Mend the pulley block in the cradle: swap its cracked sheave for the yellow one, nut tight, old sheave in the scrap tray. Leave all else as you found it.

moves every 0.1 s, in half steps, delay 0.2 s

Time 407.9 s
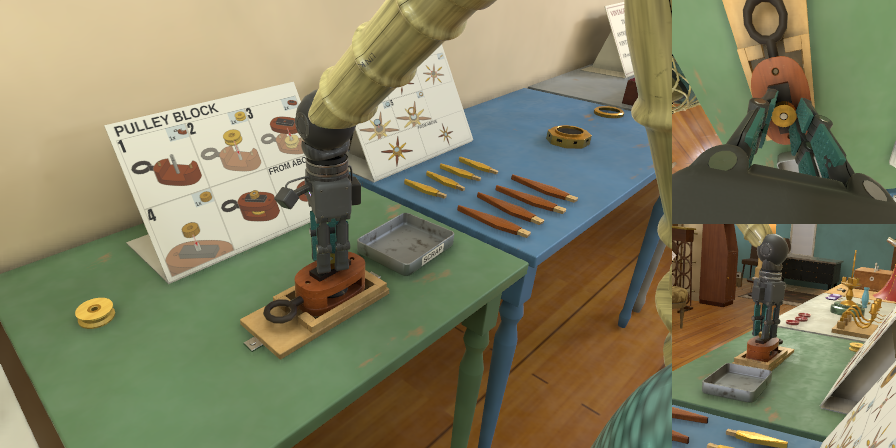C530 R496619429500600500457500590028e553489353

R498500500500396500500e500500502
R500500500498396500500e500500500
R500500500498396500500e498500500
R500500500500396500500e498500500
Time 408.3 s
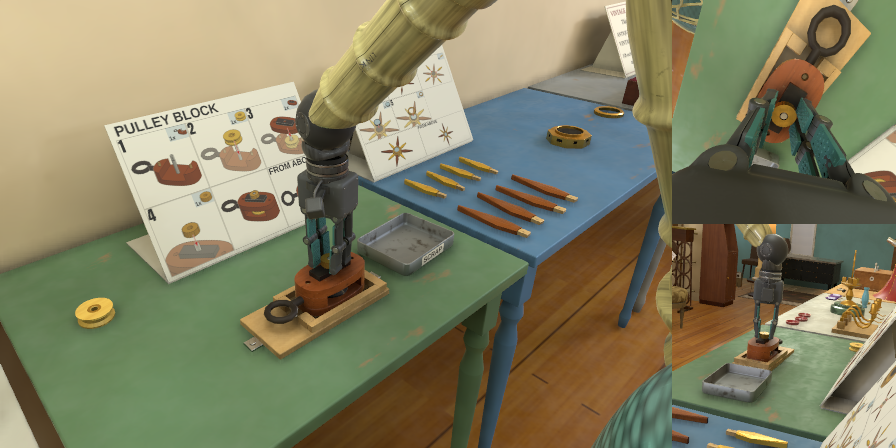C530 R496619429500600500406500534028e553489353

R498500500500418500500e498500500
R498500500500460500500
hold
hold
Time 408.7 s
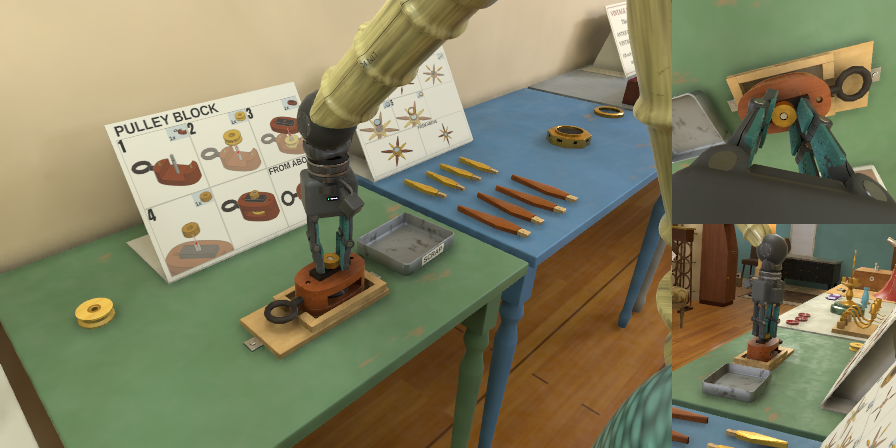C530 R496619429500600500405500470028e553488354

R498500500500500500513
hold
hold
hold
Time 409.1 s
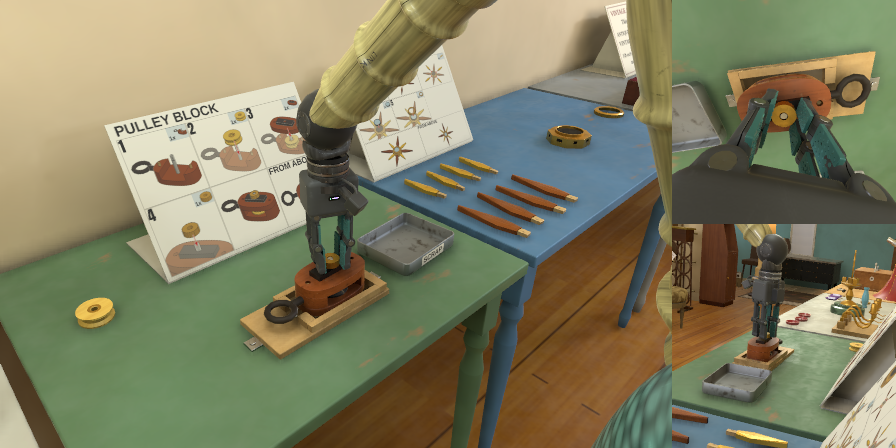C530 R496619429500600500405500469039e554488354

R500500498500510500500
R500500498500550500500
R500498498500590500500e441524437
R498498498502602500500e456520454
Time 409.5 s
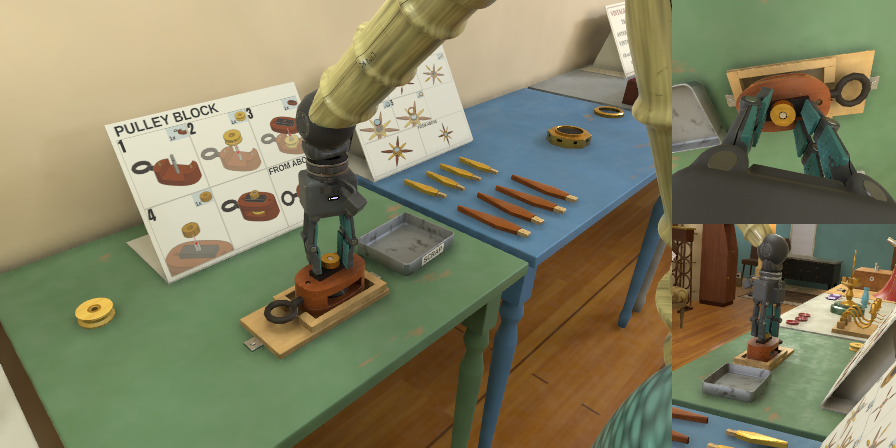C530 R496619429500600500403500476041e550490350

R500498500500594500500e481508481
R502500502500590500500e492502494
R500500500500590498500e500500502
R498500498500590498500e502500504
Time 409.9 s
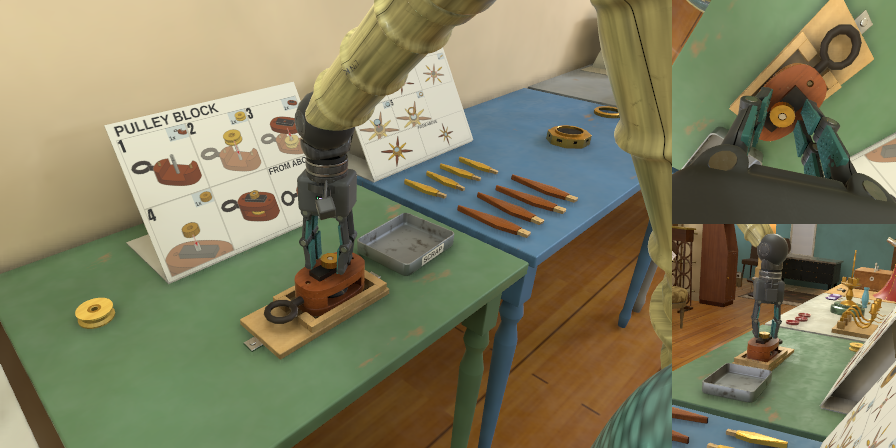C530 R496619429499600500411500546041e544492344

R500500500500590500500e502500502
R500500500502590500500e500500498
R500500500502590500500e498500498
R500500500500588500500e500500500
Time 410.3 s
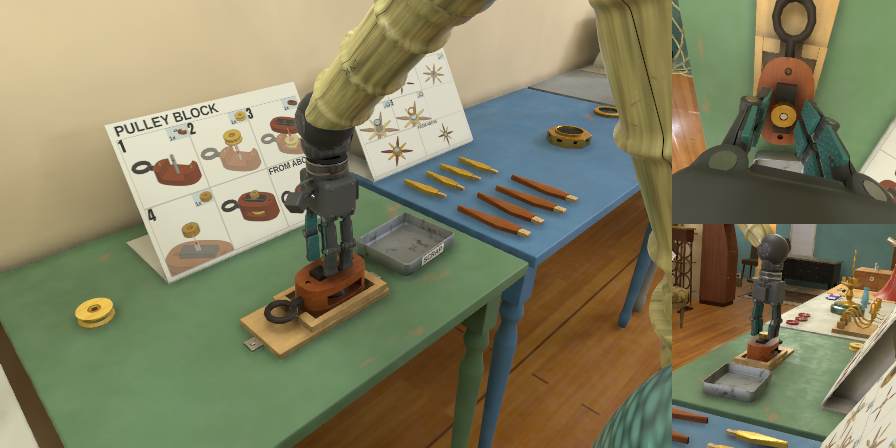C530 R496619429500600500460500591041e544492344

R500500500500590500500e502500502
R500500500500590500500e502500502
R500498498500590500500e500500500
R500498498500588500500e500500500
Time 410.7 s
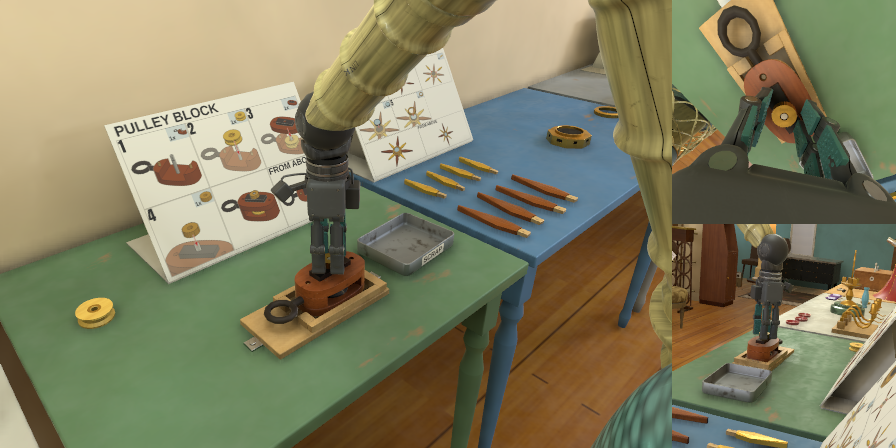C530 R496619429500600500517500599041e544492344

R500500500500588500500e498500500
R500500500500562500500e494502496
R500500500500526500500
hold
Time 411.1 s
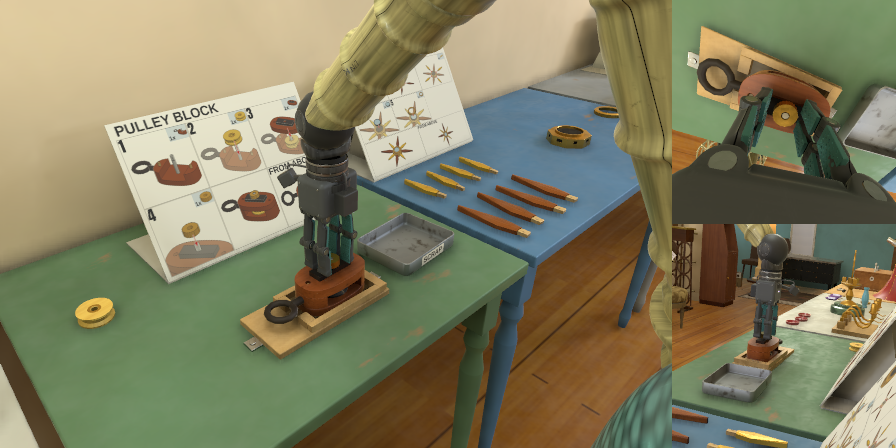C530 R496619429500600500574500567041e544492344

hold
R500500500500500500460e506498506
R500500498500492500500e517492517
R502500500500454500500e542482542
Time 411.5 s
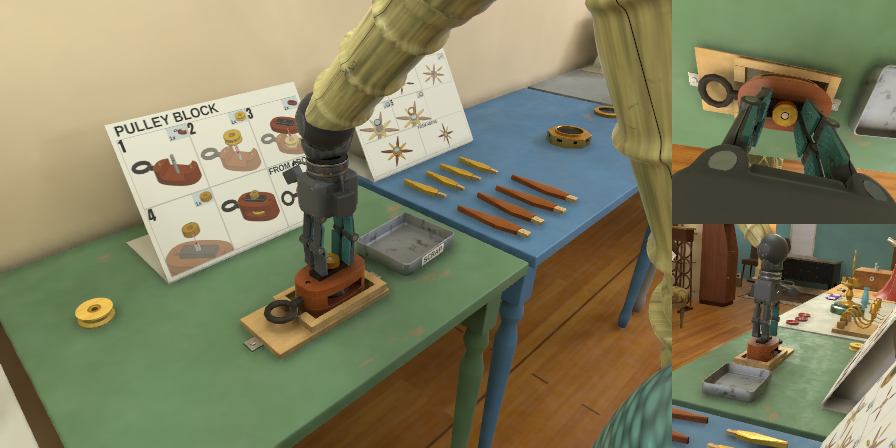C530 R496619429500600500581500558041e544492344

R502500500500412500500
R502500500498396500500e544484544
R502500500498396500500e517494519
R500498500500398500500e504498506
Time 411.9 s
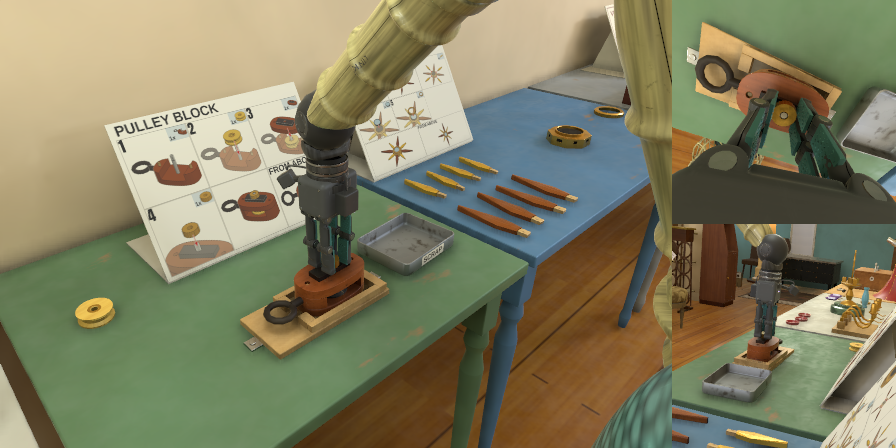C530 R496619429500600500549500587027e553489352

R500498500498398500500e502500502
R500498500498398500500e500500500
R500500498500398500500e500500500
R500500498498398500500e502500502
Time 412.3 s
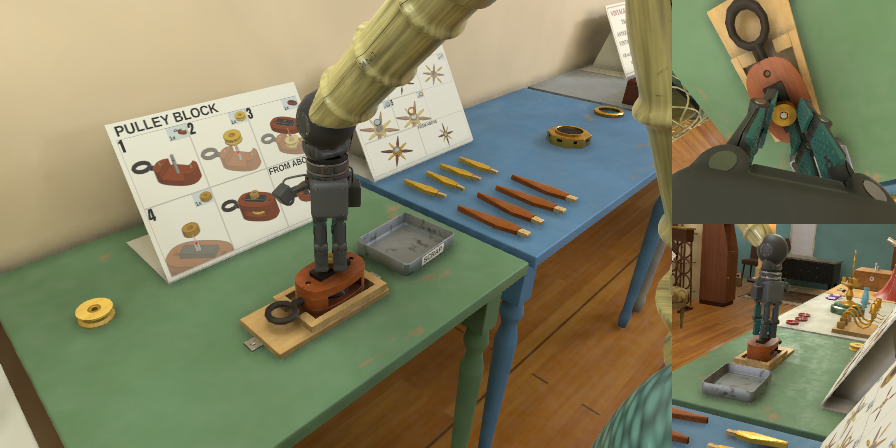C530 R496619429500600500484500599027e553489353

R500500500498398500500e500500502
R500498500498400500500e498500502
R500500500498400500500e498500502
R500500500498398500500e500500502
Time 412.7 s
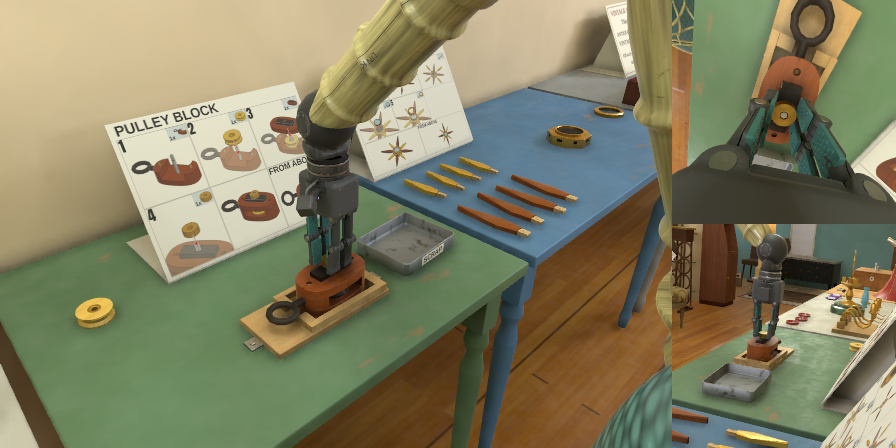C530 R496619429500600500415500553027e553488353

R500500500498398500500e500500502
R500500500498398500500e500500502
R500500500500398500500e500500500
R498498500500398500500e500500500
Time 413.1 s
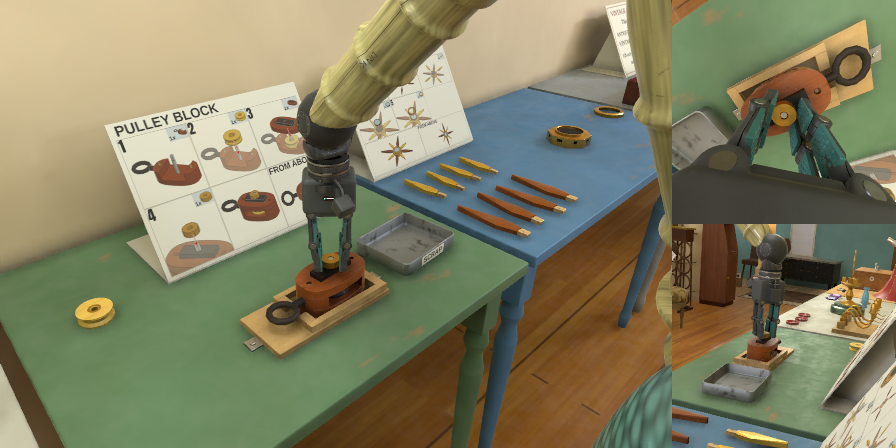C530 R496619429500600500402500480027e553488353

R498498500498398500500e498502500
R500500500500398500500e498500500
R500500498500400500500e500500502
R500500498498400500500e500500502
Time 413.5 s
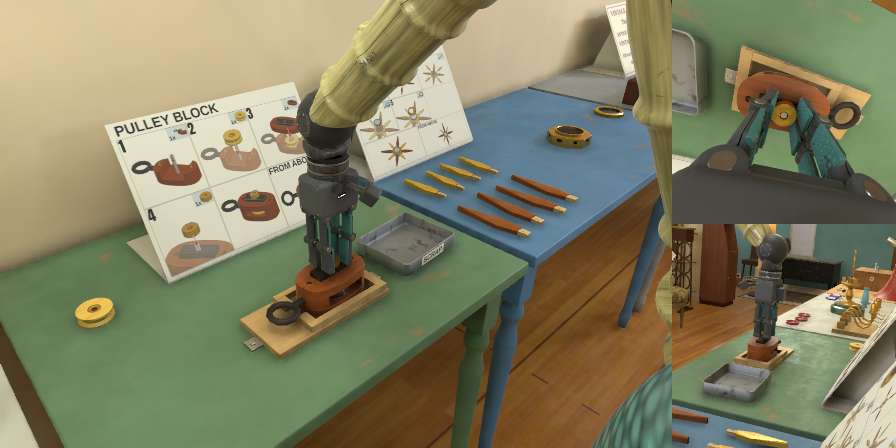C530 R496619429500600500443500418027e553488353

R500498498500398500500e500502498
R500498498500398500500e500500502
R500498500498398500500e500500502
R500498500498398500500e498500500
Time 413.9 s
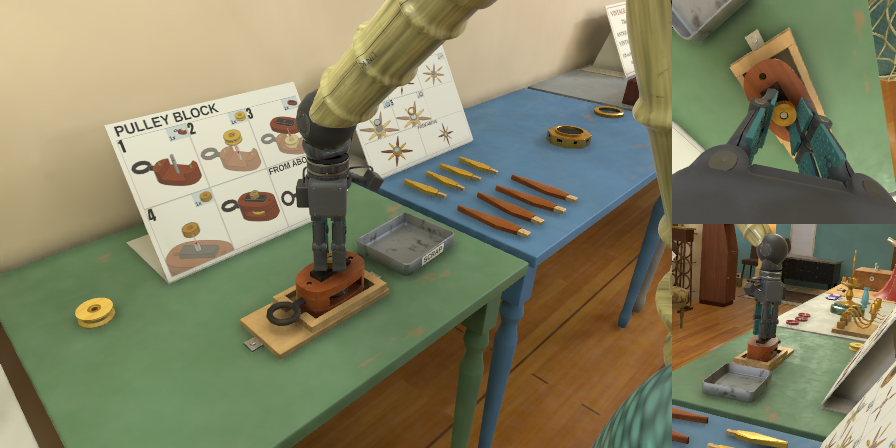C530 R496619429500600500505500400027e553488353

R500500500498400500500e500500502
R500500500500432500500e502500502
R500500500500472500500
hold
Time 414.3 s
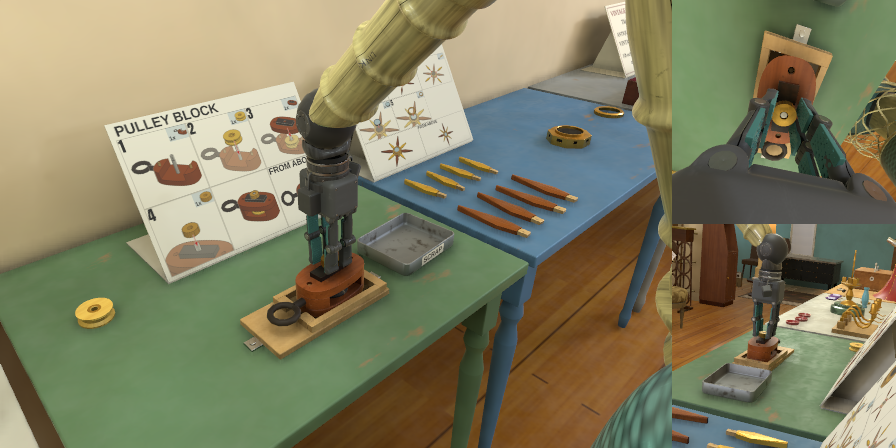C530 R496619429500600500577500436027e553488353

hold
R500500500498500500514
hold
hold
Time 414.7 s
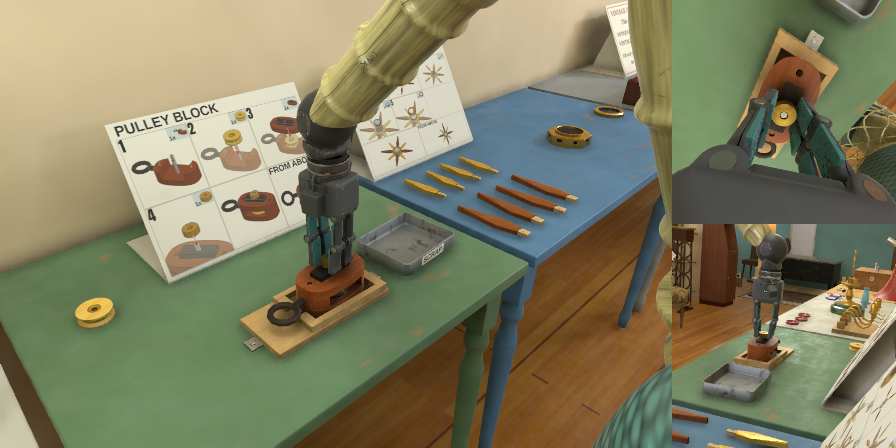C530 R496619429500600500580500440027e554488353

hold
R500498498500518500500
R500498500502560500500
R498500498502592498500
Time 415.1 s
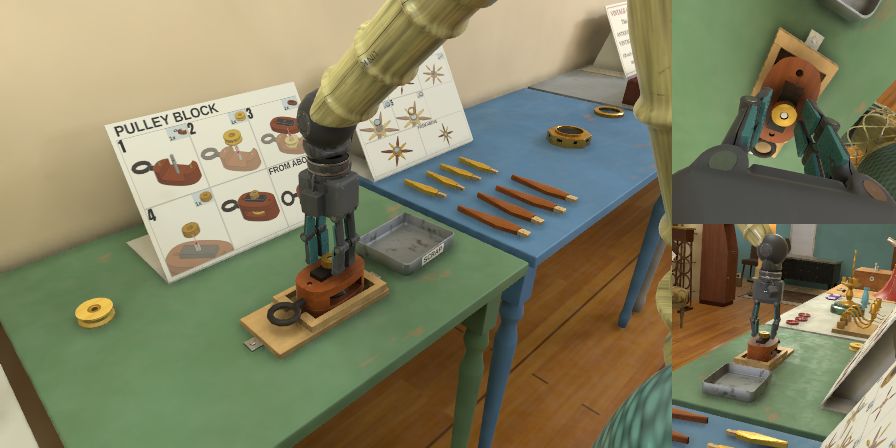C530 R496619429500600500579500439041e553489353

R498500498500598498500e458518460
R500500500500596500500e492504492
R504500502500594502500e506496506
R500500498502596500500e504498502
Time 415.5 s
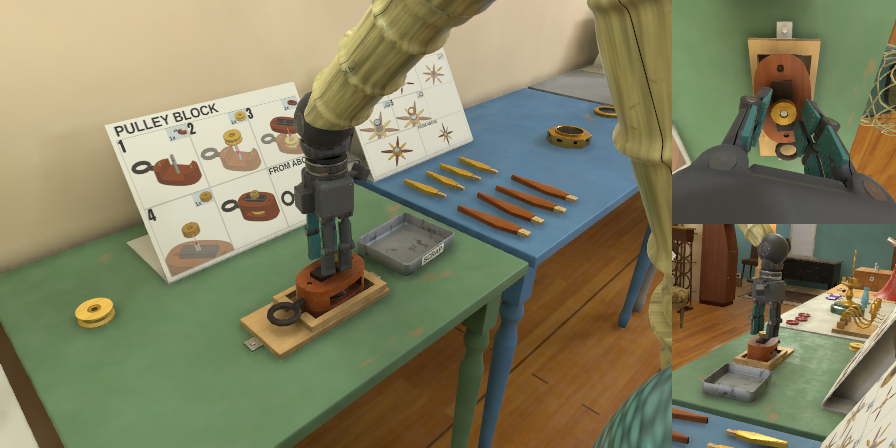C530 R496619429500600500527500404041e544492344

R498498498502594498500e500500498
R500498500500594500500e500500500
R500500500500594500500e500500502
R500500500500594500500e498500500
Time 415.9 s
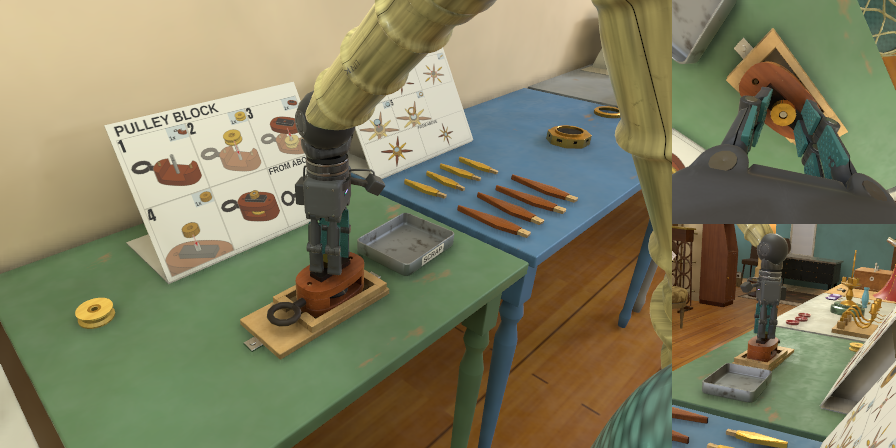C530 R496619429500600500457500409041e544492344

R500500500500596500500e502500502
R500500500502596500500e500500500
R500500500502594500500e498500498
R500498498500594500500e502498502
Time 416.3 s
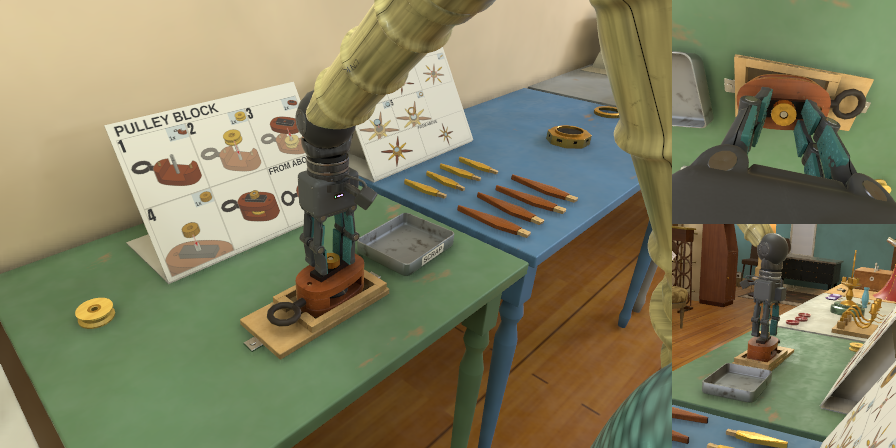C530 R496619429500600500409500460041e544492344

R500500498500594500500e500500500
R500500500500594500500e498502498
R500500500500596498500e500500502
R500498500500596498500e500500500
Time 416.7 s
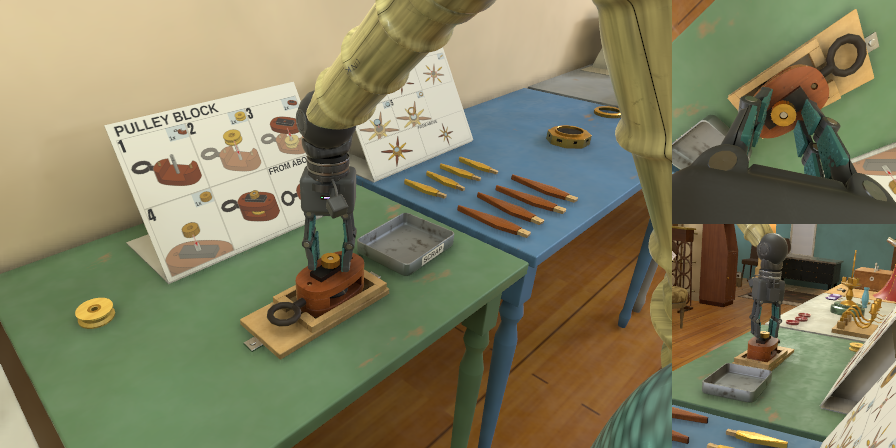C530 R496619429500600500402500520041e544492344

R500500500500594500500e500500498
R500500498502594500500e502500500
R500500498502596500500e500500498
R500498500500596500500e500500500
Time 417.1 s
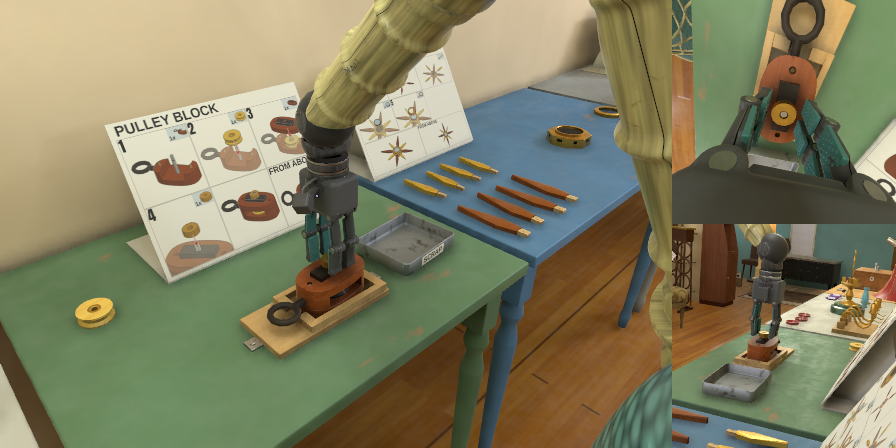C530 R496619429500600500439500579041e544492344

R500500500500594500500e500500504
R500500500500594500500e498500500
R500500500500580500500e500500502
R500500500500544500500
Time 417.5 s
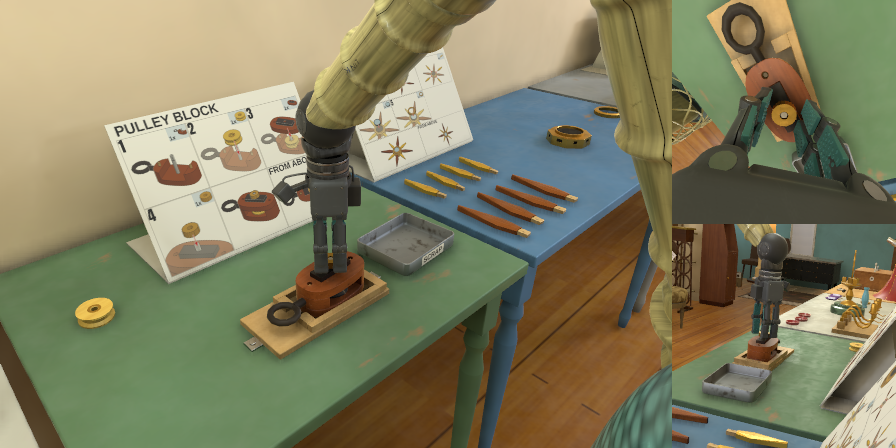C530 R496619429500600500514500599041e544492344

R500500500e502500502
Re504498502
hold
R500498500500500500460
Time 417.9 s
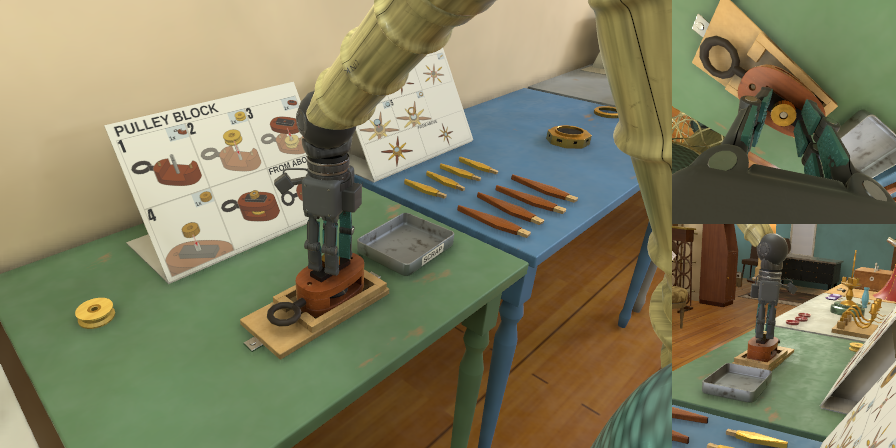C530 R496619429500600500541500591041e544492344

hold
hold
hold
hold
